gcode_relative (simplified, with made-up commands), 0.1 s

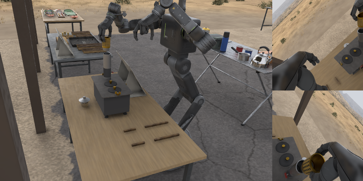R 562 -18 479, 2 2 -100, 84 54 3, 48, tips 15 15 124, 24 78 125, 6 78 125, -10 43 56, -22 42 51. L 448 342 570, -1 -1 -100, -98 17 0, 71, tips 15 -4 125, 24 -89 126, 6 -90 126, -10 -40 66, -21 -40 59. Base. Camera 1004 1483 883, -37 -81 -45, -92 40 4

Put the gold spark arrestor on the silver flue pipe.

T1 G91 G1 X-0.4 Y1.2 Z0.1 A-0.1 B0.0 C-0.4 S33.4
T2 G91 G1 X0.0 Y0.0 Z0.0 A0.0 B0.0 C0.0 S71.0
